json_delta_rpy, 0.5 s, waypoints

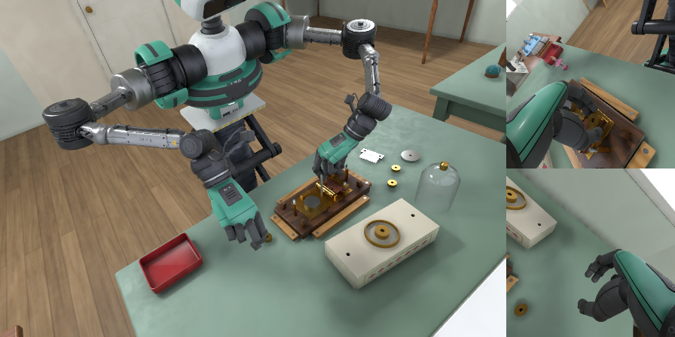R 577 -270 149, 0 -1 -100, 100 0 0, 38, tips 15 20 124, 23 74 125, 6 73 125, -10 40 66, -21 39 59. L 493 56 66, 0 0 -100, 42 91 0, 27, tips 15 -26 124, 24 -68 125, 6 -68 125, -10 -41 64, -22 -40 59. Base. Camera 966 -426 674, -68 35 -64, 56 81 -16

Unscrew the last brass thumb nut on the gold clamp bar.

{"right": {"position": {"x": -0.2, "y": -0.2, "z": -0.1}, "thumb": {"thumb_x": 0.1, "thumb_y": 0.1, "thumb_z": 0.0}, "index": {"index_x": -0.1, "index_y": 0.3, "index_z": 0.0}, "middle": {"middle_x": 0.0, "middle_y": -0.1, "middle_z": 0.0}, "ring": {"ring_x": 0.0, "ring_y": 0.0, "ring_z": -0.2}, "little": {"little_x": 0.3, "little_y": 0.0, "little_z": 0.0}}, "left": {"position": {"x": -0.8, "y": -0.7, "z": 0.6}, "rotation": {"roll": 0.1, "pitch": -0.1, "yaw": -49.7}, "thumb": {"thumb_x": -0.1, "thumb_y": 0.1, "thumb_z": -0.2}, "middle": {"middle_x": 0.0, "middle_y": -0.1, "middle_z": 0.0}, "ring": {"ring_x": 0.0, "ring_y": 0.0, "ring_z": 2.4}, "little": {"little_x": 0.5, "little_y": 0.1, "little_z": -0.1}}, "base": {"forward": 0.0, "left": -0.1, "turn_left": 0.0}}
